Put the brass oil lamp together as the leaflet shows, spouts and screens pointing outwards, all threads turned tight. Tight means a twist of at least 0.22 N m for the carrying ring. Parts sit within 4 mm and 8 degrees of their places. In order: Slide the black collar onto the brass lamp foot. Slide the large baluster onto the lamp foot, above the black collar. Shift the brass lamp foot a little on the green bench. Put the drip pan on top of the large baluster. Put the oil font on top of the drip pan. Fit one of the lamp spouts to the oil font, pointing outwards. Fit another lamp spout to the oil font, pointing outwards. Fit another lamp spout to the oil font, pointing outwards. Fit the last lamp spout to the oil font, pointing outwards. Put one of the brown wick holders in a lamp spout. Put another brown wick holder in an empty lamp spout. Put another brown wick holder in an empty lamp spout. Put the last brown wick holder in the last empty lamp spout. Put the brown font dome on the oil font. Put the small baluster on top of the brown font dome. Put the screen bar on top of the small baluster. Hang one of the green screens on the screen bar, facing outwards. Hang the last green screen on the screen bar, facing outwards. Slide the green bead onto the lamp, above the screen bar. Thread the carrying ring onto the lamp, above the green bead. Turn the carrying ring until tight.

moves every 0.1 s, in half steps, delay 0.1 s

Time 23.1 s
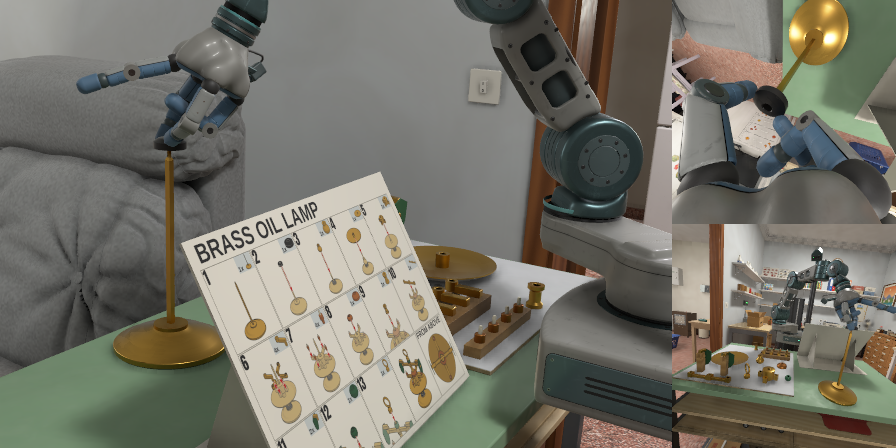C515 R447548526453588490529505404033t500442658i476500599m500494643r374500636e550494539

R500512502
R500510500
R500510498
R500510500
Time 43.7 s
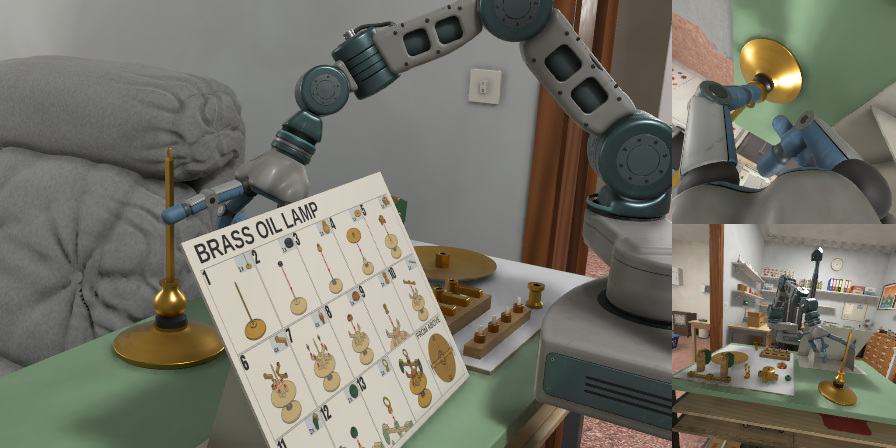C515 R469588535461589476561506421025t500448658i476500599m500493642r374500636e559499550

R502460500518480473500
R498460502520480476500
R494462501520478476500
R490462500522478476500
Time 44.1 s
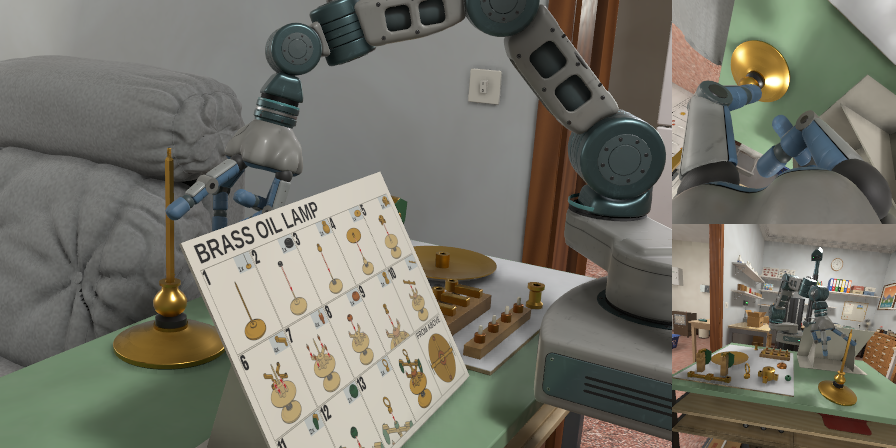C515 R471579536480597484573503432025t500448658i476500599m500493642r374500636e553498547

R488458497521480478500
R484442498519484482500
R475426501515488487500
R471424500508494492500e455512473
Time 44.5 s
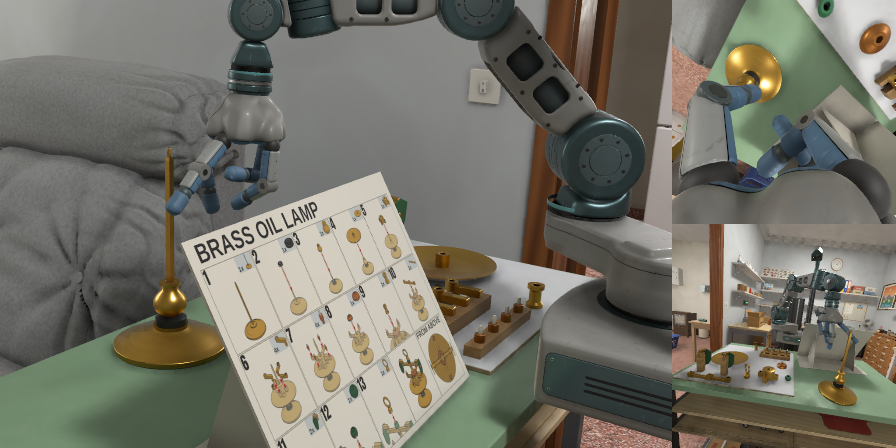C515 R469569536496600496582501443025t500448658i476500599m500493642r374500636e543499541

R474434496e456520486
R475454501e466518488
R480472499e471512491
R486488499
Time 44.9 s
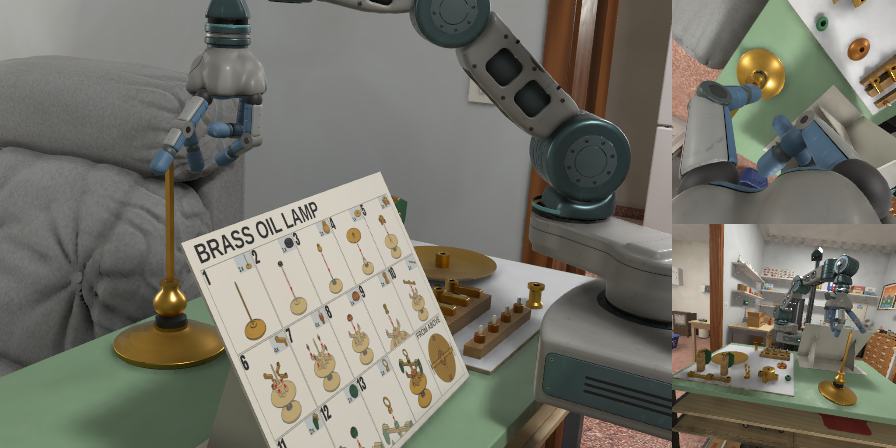C515 R463555536500600500584500446025t500448658i476500599m500493642r374500636e534503537

hold
hold
hold
Rt500512500i502500509m500506506r503500503
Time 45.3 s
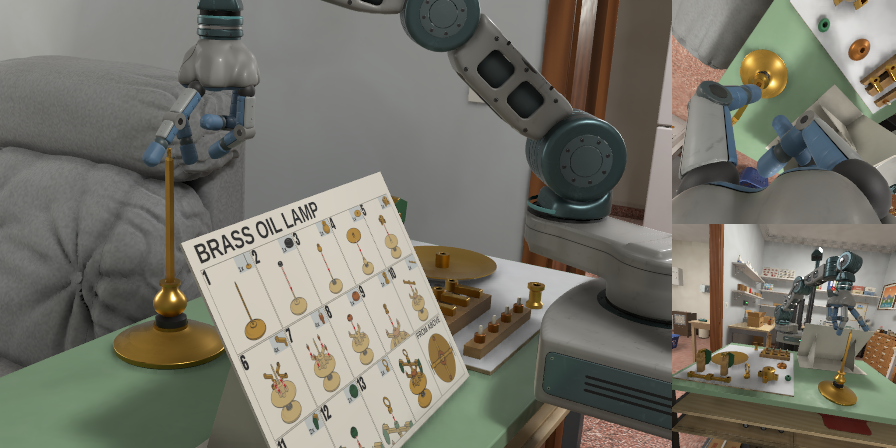C515 R462554536500600500584500446025t500448658i476500599m500493642r374500636e533503537

Rt500517500i505500513m500513509r513500511
Ri505500512m500511506r514500511
Ri506500513m500509504r514500511
Ri507500512m500509503r515500509
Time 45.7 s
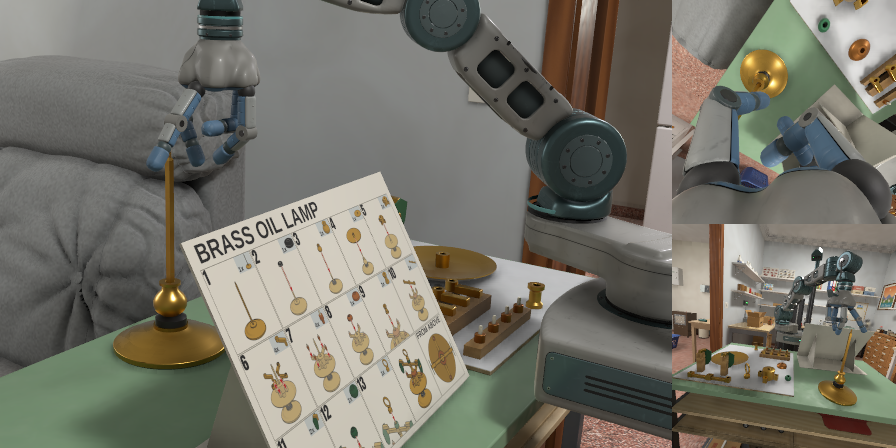C515 R462554536500600500584500446020t500463658i480500609m500503649r383500644e533503537

Ri507500512m500510504r515500509
Ri508500511m500510503r515500508
Ri509500511m500510503r516500507
Ri510500511m500510503r516500507
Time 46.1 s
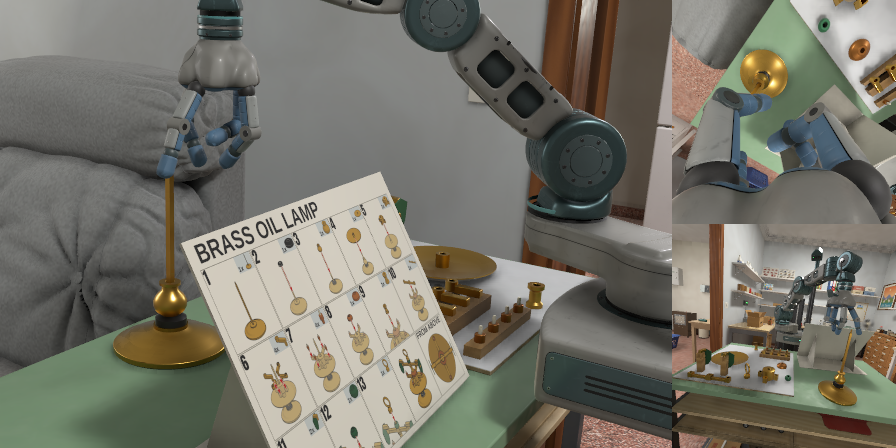C515 R462554536500600500584500446029t500465658i488500624m500513653r401500655e533503537

Ri510500511m500511503r516500506
Ri511500510m500511502r517500505
Ri511500510m500510502r517500504
Ri494500500m500509501r494500497
